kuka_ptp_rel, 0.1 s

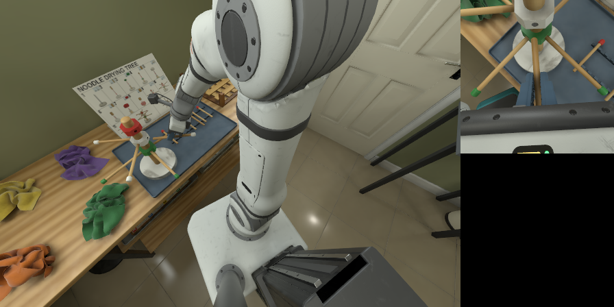R joints -5 1 132 46 42 82, 438 139 209, 19 49 -85, 94 -35 0, 9. Torso joints 505. Base. Camera -16 117 673, 48 -26 -83, -47 -88 0

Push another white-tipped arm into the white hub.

PTP_REL {A1 -0.35, A2 -0.06, A3 0.04, A4 -0.10, A5 -0.32, A6 0.87}
GRIP(6.8)
